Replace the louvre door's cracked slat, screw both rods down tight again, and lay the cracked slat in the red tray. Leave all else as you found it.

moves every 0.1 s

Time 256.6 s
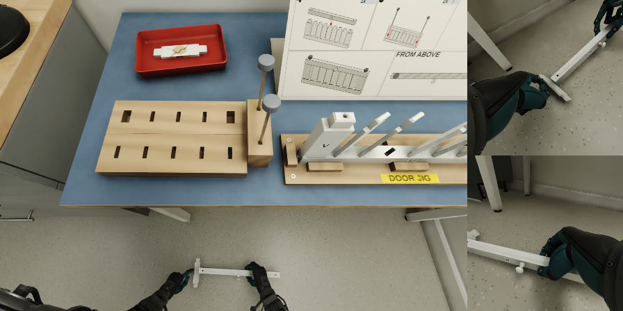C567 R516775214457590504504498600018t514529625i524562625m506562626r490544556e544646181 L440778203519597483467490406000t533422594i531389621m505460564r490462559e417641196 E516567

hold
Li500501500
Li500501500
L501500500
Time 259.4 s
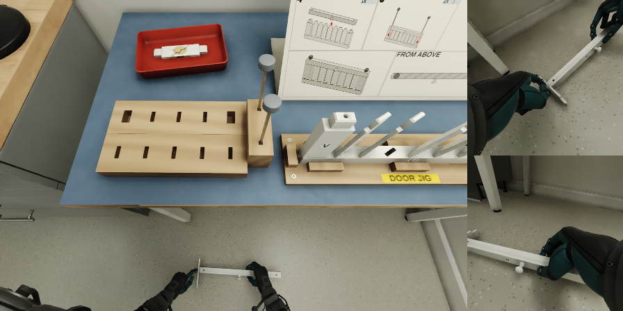C567 R518775214457590504504498600018t515529625i524562625m506562626r490544556e545646180 L445776204519597484466491406000t533422594i529390621m505460564r490462559e417640192 E516567

hold
hold
L499501500i498504502
Li498503502
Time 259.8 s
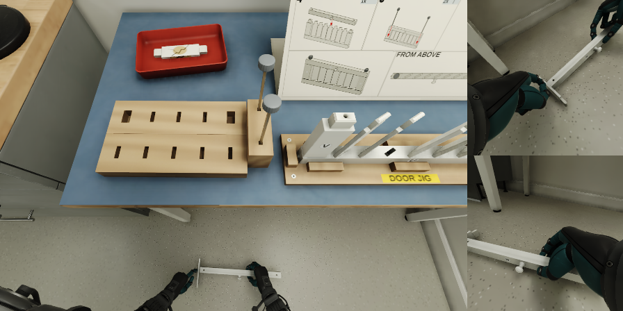C567 R518775214457590504504498600018t515529625i524562625m506562626r490544556e545646180 L445776204519597484466491406000t533422594i529391621m505460564r490462559e417639192 E516567

L499501499i498503502
L499500499i498502501
L499499499i499502501
L500497499
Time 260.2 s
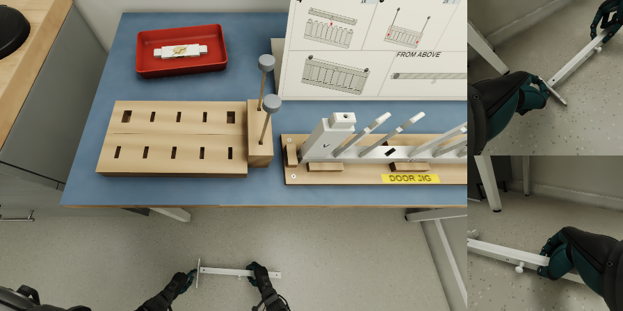C567 R518775214457590504504498600018t515529625i524562625m506562626r490544556e545646180 L445776204519597483467490406000t533422594i527392622m505460564r490462559e416639191 E516567

L500489499i501500500
L500481500500501500500i501498499
L500482502501505500500i501498499
L502487506502509501500i501498499
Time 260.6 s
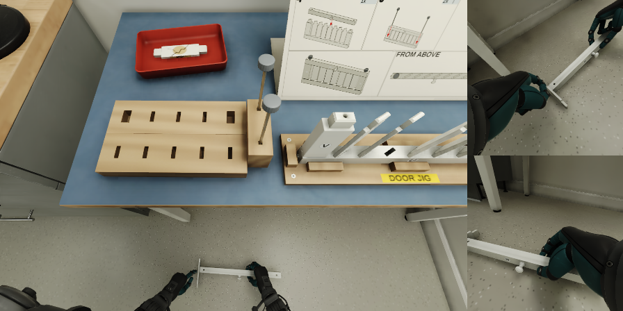C567 R518775214457590504504498600018t515529625i524562625m506562626r490544556e545646180 L445769204518597483464490407000t533422594i528391622m505460564r490462559e410633183 E516567

L505494511503514501500
L507498513503517501500
L507500514503519501500
L506500512503519501500
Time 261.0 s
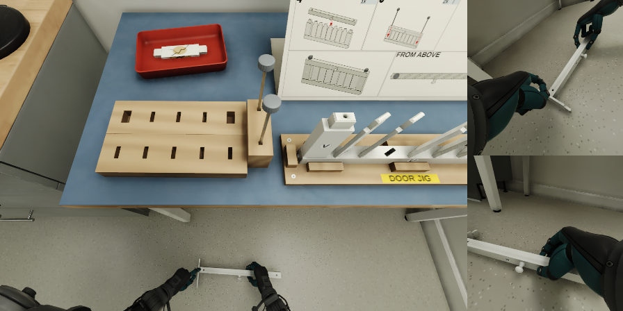C567 R518775214457590504504498600018t515529625i524562625m506562626r490544556e545646180 L448768209512598483443493418000t533422594i529390621m505460564r490462559e404633186 E516567

L506500512504519501500
L506500511503519502500
L506500512503519502500
L507500513503519501500
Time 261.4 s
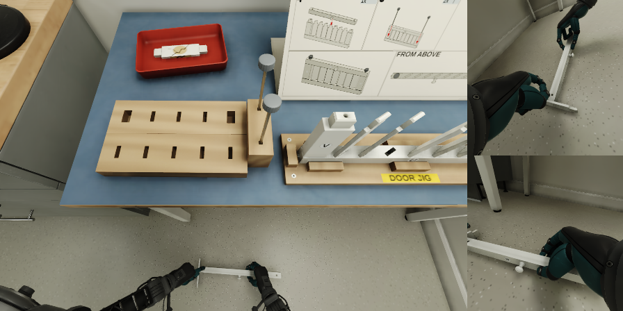C567 R518775214457590504504498600018t516529625i524562625m506562626r490544556e545646180 L450768214505599486422495437000t533422594i529390621m505460564r490462559e399635195 E516567

L507500513503519501500
L506500512503519501500
L506500512503519501500
L507500512503519501500
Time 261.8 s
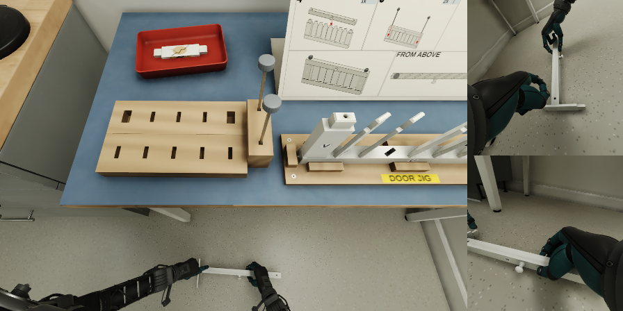C567 R518775214457590504504498600018t516529625i524562625m506562626r490544556e545646180 L453768219499600491408496462000t533422594i529390621m505460564r490462559e395637207 E516567

L507500512503518502500
L506499512503518502500
L506500511503518501500
L505500510503517501500
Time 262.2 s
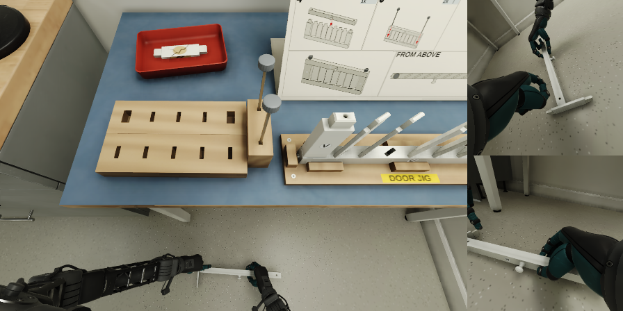C567 R518775214457590504504498600018t516529625i524562625m506562626r490544556e545646180 L455768224495600497401495488000t533422594i529390621m505460564r490462559e394638221 E516567

L503500508502514501500
L503500506501509501500
L502500503500504500500
L500500500500502500500
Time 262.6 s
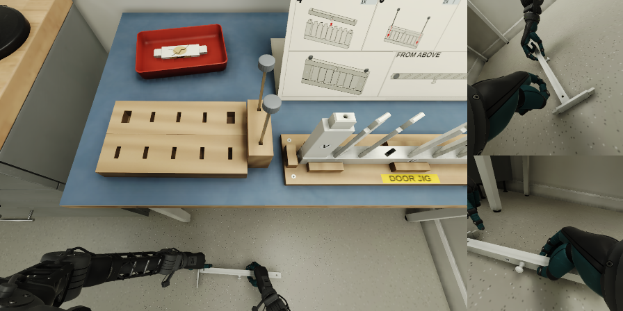C567 R518775214457590504504498600018t516529625i524562625m506562626r490544556e545646180 L457768227494600500400494503000t533422594i529390621m505460564r490462559e395638230 E516567

Rt503529489
hold
hold
Lt500506508i498501500m500500501
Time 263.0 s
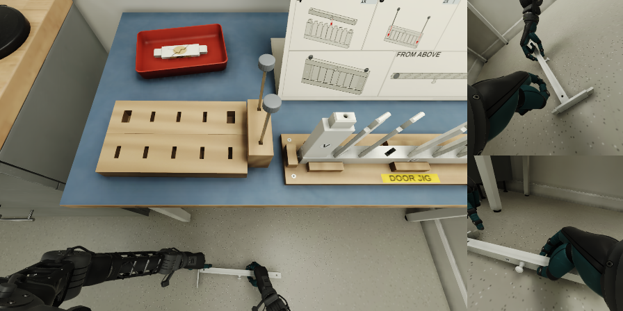C567 R518775214457590504504498600018t515529625i524562625m506562626r490544556e545646180 L456768227493600500400493503000t533422594i529390621m505460564r490462559e395638230 E516567

L501500500t497528524i493502501m501499503r500500501
Lt490564532i490503502m501499505r500499504
Lt487575522i491503502m501497508r500499505
Lt486562506i493503502m500498507r500499504
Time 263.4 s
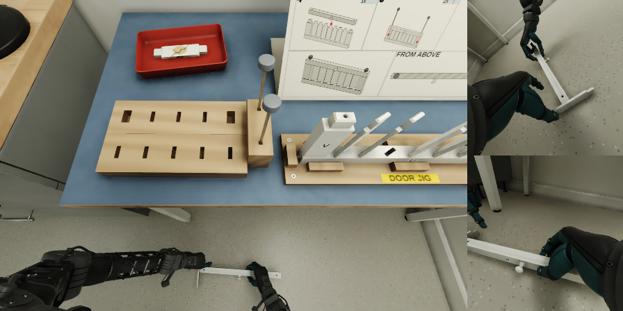C567 R518775214457590504504498600018t515529625i524562625m506562626r490544556e545646180 L456768227493600500400493503048t523488628i518393623m506458571r490461563e395638230 E516567

Lt490536496m500498505r500498504
hold
hold
L500500500500499498500t499493501i499505501
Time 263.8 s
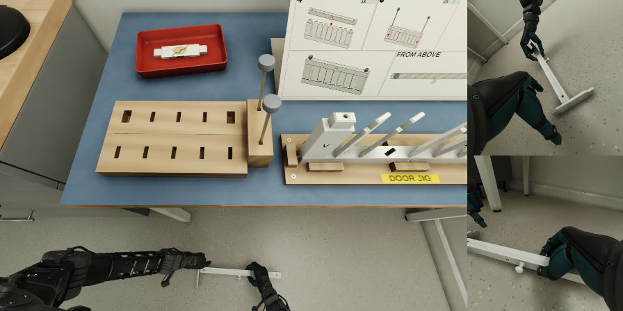C567 R518775214457590504504498600018t515529625i524562625m506562626r490544556e545646180 L456768227494600500400494503070t515512623i515396624m506457574r490460566e395638230 E516567

L499501500500499497500t500484501i500512501
L499502499500500497500t500485501i500512501
L500503500t500489500
L501503500t500488500i500508499
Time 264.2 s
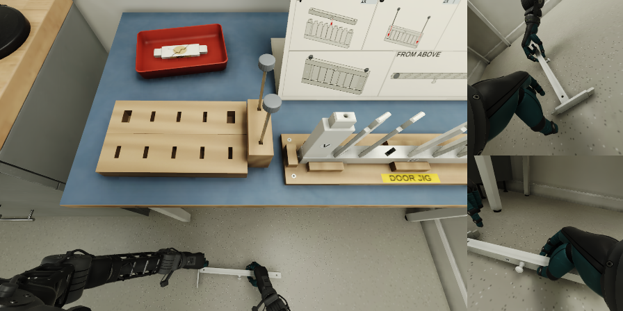C567 R518775214457590504504498600018t515529625i524562625m506562626r490544556e545646180 L456769227497600500400497503046t515495624i515410626m506457574r490460566e396638228 E516567

L501503501t500487500i500509500
L500504500t500488500i500510500
L500505500t500490500i500511500
L500506499t500491500i500511500
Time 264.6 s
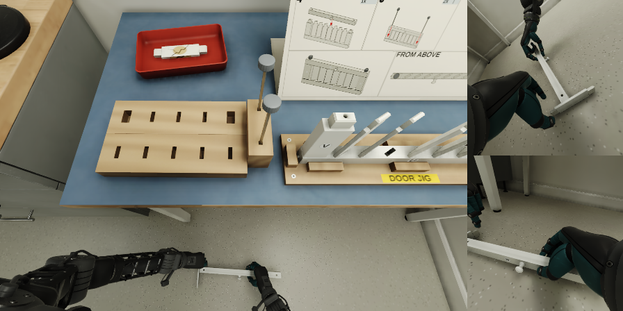C567 R518775214457590504504498600018t515529625i524562625m506562626r490544556e545646180 L456771227497600500400497503025t515480625i515423626m506457574r490460566e398639228 E516567

L501506499t500492500i500512500
L500507500t501491498i501512498m500500499r500500499
L500507500t500498500i500505500m500500501r500501500
Rt502529489 L501508501t501488497i501513496m500500499r500500499
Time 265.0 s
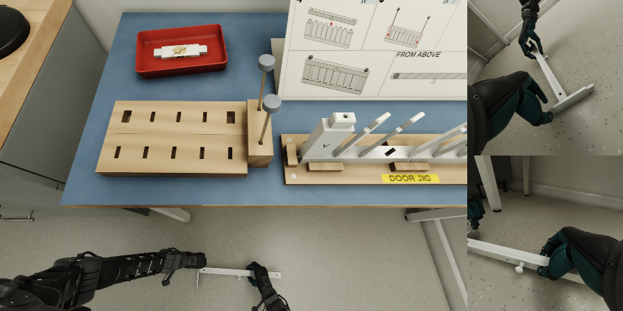C567 R518775214457590504504498600018t515529625i524562625m506562626r490544556e545646180 L457774227497600500400497503012t515472624i516434625m506457574r490460566e402641227 E516567

L501508500t502477492i503524491m500500497r500500497
L501508500t499502501i499497501m500499500r500499500
L500508500t499510503m500500502r500500501
L500508500i498486504m500500502
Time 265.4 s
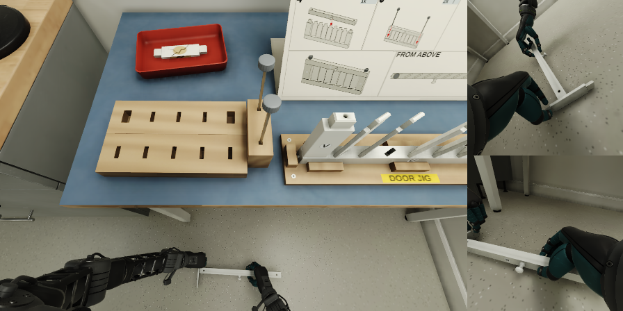C567 R518775214457590504504498600018t515529625i524562625m506562626r490544556e545646180 L457777227497600500400497503009t515470624i515436625m506456574r490460565e407643226 E516567

L500508500
L501507500
L501506500
L500505500
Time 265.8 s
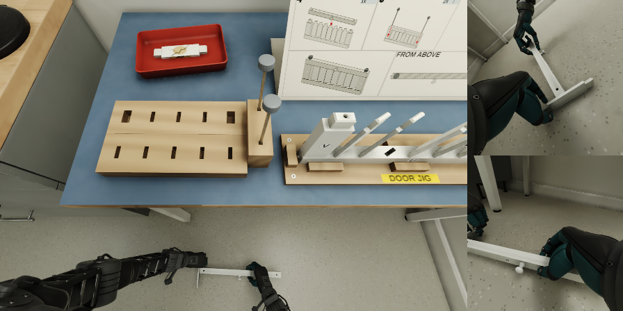C567 R518775214457590504504498600018t515529625i524562625m506562626r490544556e545646180 L457780227497600500400497503013t515473625i515434625m506456574r490460566e413644226 E516567

L500505500
L500504500
hold
L500501500
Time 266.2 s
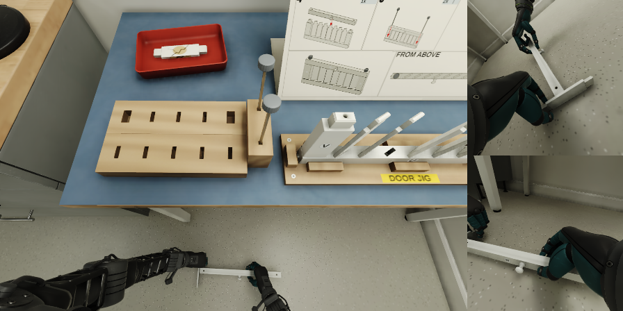C567 R518775214457590504504498600018t515529625i524562625m506562626r490544556e545646180 L457781227497600500400497503013t515473625i515434625m506456574r490460566e418645225 E516567

hold
hold
hold
R502500500
R505500500
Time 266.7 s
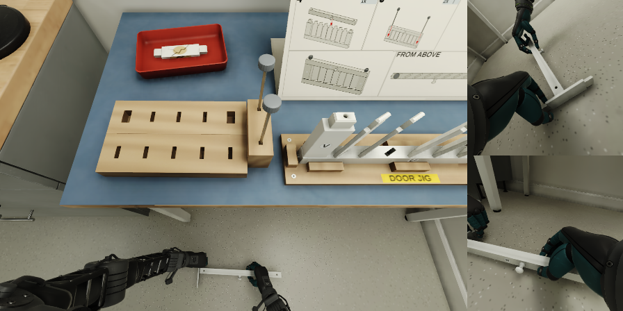C567 R518775214457590504504498600018t515529625i524562625m506562626r490544556e545646180 L457782227497600500400497503013t515473625i515434625m506456574r490460566e418645225 E516567

R509498500
R512496499500500501500
R516493498
R519489499
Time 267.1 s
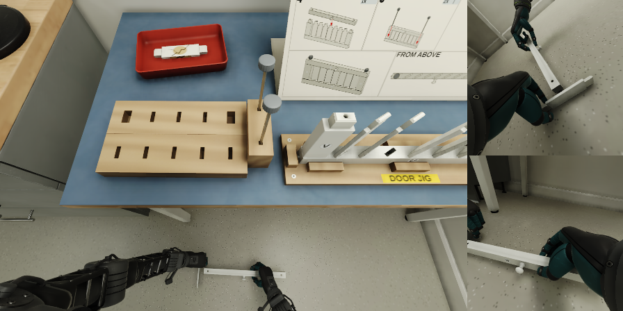C567 R524773214456590504504498600018t515529625i524562625m506562626r490544556e549645173 L457782227497600500400497503013t515473625i515434625m506456574r490460566e418645225 E516567

R520486499
R518484500
R513485500
R507488500
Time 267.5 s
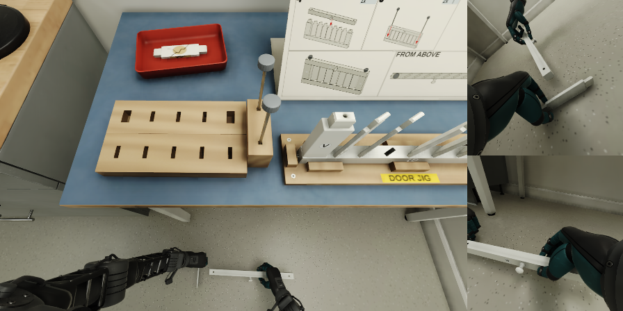C567 R530766214456590503504498600018t515529625i524562625m506562626r490544556e556641161 L457782227497600500400497503013t515473625i515434625m506456574r490460566e418645225 E516567

R503493501
hold
hold
hold
Lt500494500i500505500
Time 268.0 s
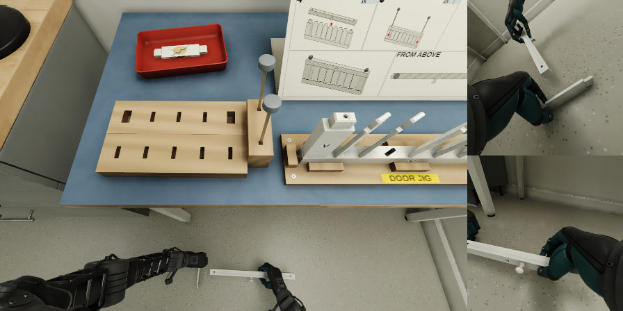C567 R530765214456590504504498600018t515529625i524562625m506562626r490544556e557640159 L457782227497600500400497503013t515473625i515434625m506456574r490460566e418645225 E516567

hold
Lt500494500i500505500
Lt500495500i501505500
Lt500495500i501505500
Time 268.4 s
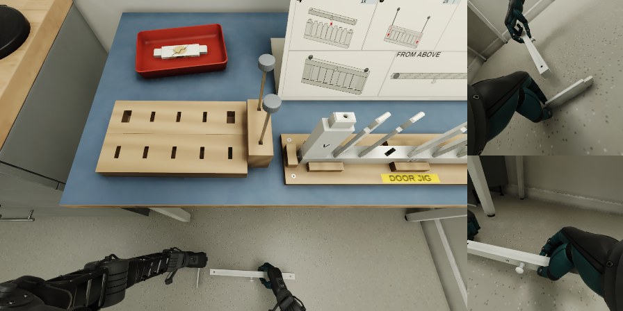C567 R530765214456590504504498600018t515529625i524562625m506562626r490544556e557640159 L457782227497600500400497503002t515465625i516440626m506457574r490460566e418645225 E516567

Lt500495500i501505500
Lt500495500i500505500
Lt500495500i500505500
Lt500497499i500503499
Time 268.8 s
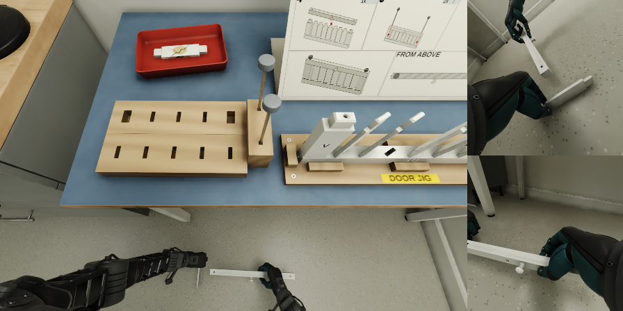C567 R530765214456590504504498600018t515529625i524562625m506562626r490544556e557640159 L457782227497600500400497503000t515462625i516444626m506457574r490460566e418645225 E516567

Lt501495498i501504498m500500498r500500498
L500500500m500500497r500500497
Lm500500497
Lt500496499m500500497r500500497
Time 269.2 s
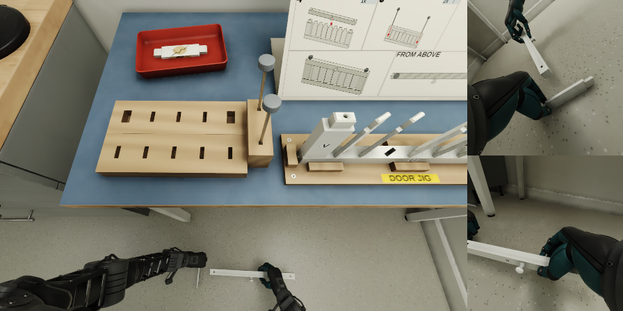C567 R530765214456590504504498600018t515529625i524562625m506562626r490544556e557640159 L457781227497600500400497503000t515461624i516444626m506456571r490460563e418645225 E516567

Rt504529489i497485495m500484492
hold
hold
Ri498486495m498485493
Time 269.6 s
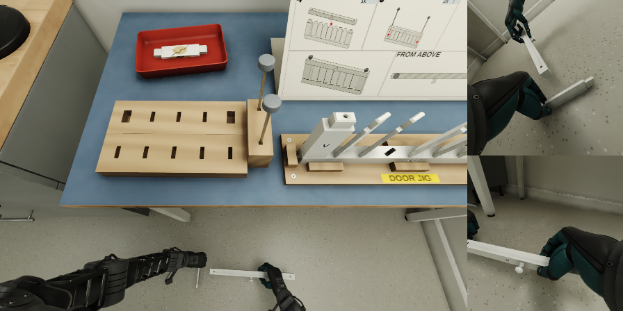C567 R530765214456590504504498600018t515529625i523562626m508562626r490544556e557640159 L457781227497600500400497503000t515461625i516444626m506456570r490460561e418645225 E516567

hold
Rt503528490m498486493
hold
hold
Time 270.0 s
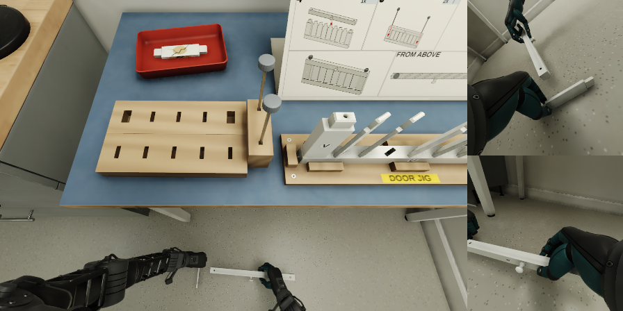C567 R530765214456590504504498600018t515529625i524562626m506561625r490544556e557640159 L457781227497600500400497503000t515461625i516444626m506456570r490460561e418645225 E516567

hold
Lt500497499m500500499r500499500
Lt500498499i500503499
L500498500
L500497499i500502499m500500501r500500501
L499495499
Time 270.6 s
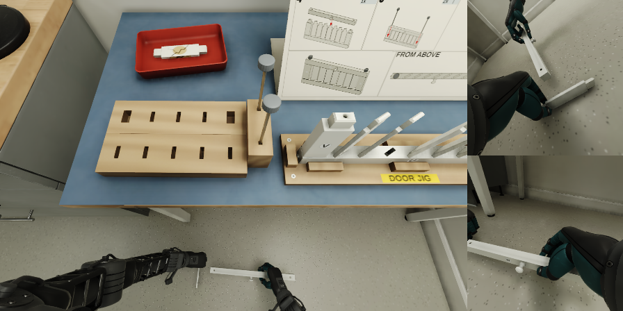C567 R530765214456590504504498600018t515529625i524562626m505561625r490544556e557640159 L457781227497600500400497503000t515462624i516444625m506456569r490459561e416645225 E516567

L499493499t500498499m500500502
L500491498r500500501
L500490496
L500489495t500498500i500502500
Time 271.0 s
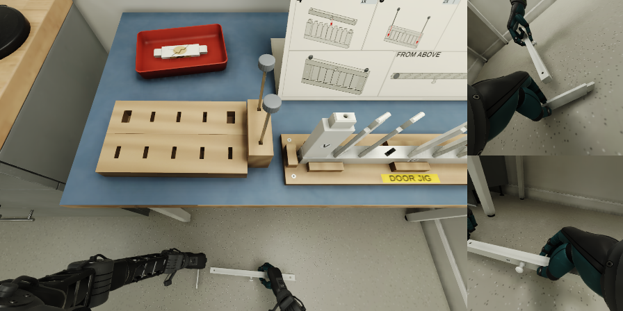C567 R530765214456590504504498600018t515529625i524562626m505561625r490544556e557640159 L457777226497600500400497503000t515462624i516444625m506456571r490459563e408643225 E516567

L500489495
L500490495m500500501r500500501
Rt502529489 L500491495
R500499500 L500493496
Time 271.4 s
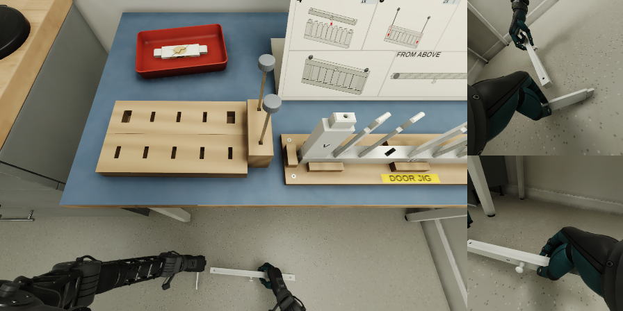C567 R530765214456590504504498600018t515529625i524562626m505561625r490544556e557640159 L457773224497600500400497503000t515462625i516444626m506456571r490459563e401641225 E516567

L500496497
L500498499
hold
R500500500
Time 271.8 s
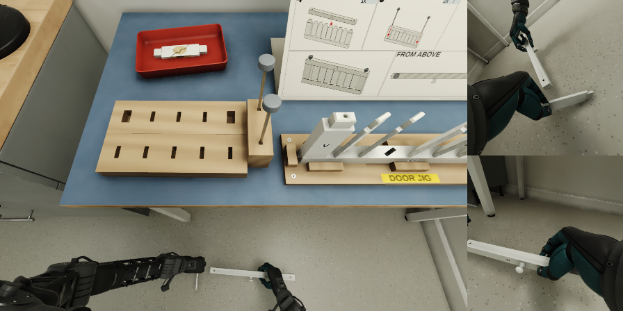C567 R530765214456590504504498600018t515529625i524562626m505561625r490544556e557640159 L457772223497600500400497503000t515462625i516444626m506456572r490459564e400640224 E516567

hold
hold
hold
L500496497
L500492495
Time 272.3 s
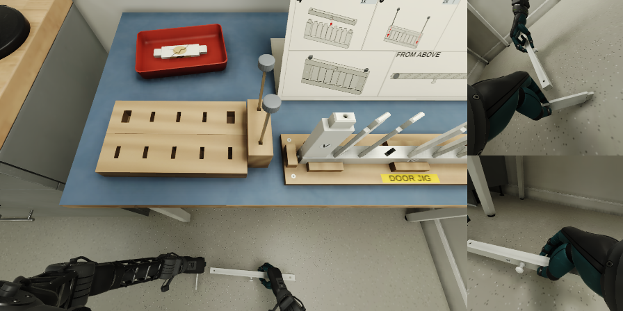C567 R530765214456590504504498600018t515529625i524562626m505561625r490544556e557640159 L457770222497600500400497503000t515462625i516444626m506456572r490459564e399640224 E516567

L499489492
L499487490
L500487488
L499488488
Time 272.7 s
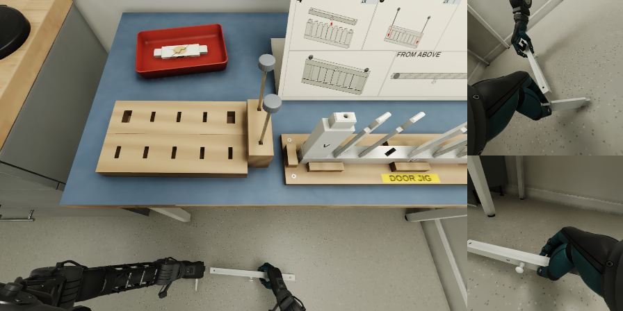C567 R530765214456590504504498600018t515529625i524562626m505561625r490544556e557640159 L457765218497600500400497503000t515462625i516444626m506456572r490459564e393637222 E516567

L500490488
L500491490
L500494492
L499496494
